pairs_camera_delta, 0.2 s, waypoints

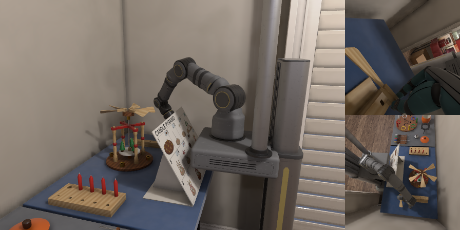R 28 121 1404, -6 100 2, 97 7 -23, 0, tips 13 33 105, 14 49 105, 5 37 55. Base. Camera 537, 0 -97 -25

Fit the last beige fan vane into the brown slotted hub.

position x=-13 y=-48 z=-17 rotation rx=+0.3 ry=-12.2 rz=-2.7 thumb thumb_x=+1 thumb_y=+9 thumb_z=-3 index index_x=+0 index_y=-8 index_z=-3 middle middle_x=+0 middle_y=+0 middle_z=-2 | base forward=+0 left=+0 turn_left=+0.0
